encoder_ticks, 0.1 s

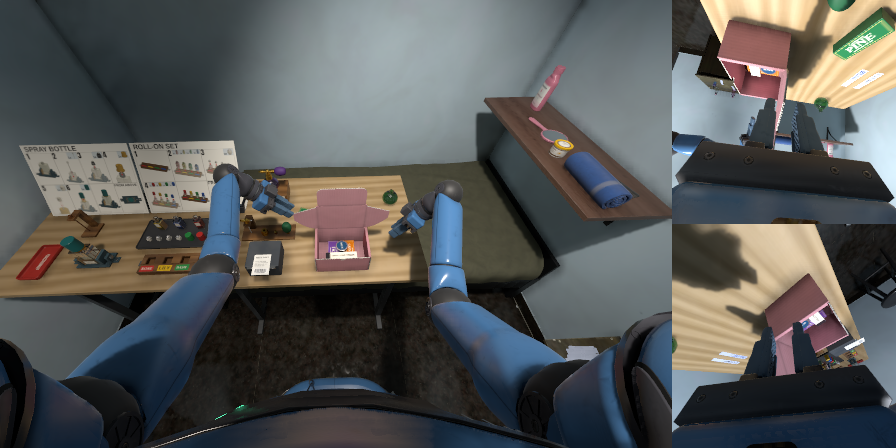R joints 13 29 78 32 -108 -63, 602 -221 164, 6 50 -86, -87 45 19, 24. L joints 8 43 55 46 -101 -90, 668 143 208, 1 -71 -71, 100 1 0, 24. Torso joints 735. Base. Head -2 52. Camera 105 -3 854, 61 -2 -79, -3 -100 0
2196,2374,2941,2410,824,1327,24,2143,2535,2675,2568,898,1024,24,735,0,0,2048,2029,2644

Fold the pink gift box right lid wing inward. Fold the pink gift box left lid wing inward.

2236,2427,2849,2448,819,1193,24,2143,2534,2676,2567,899,1025,24,736,0,0,2048,2029,2644
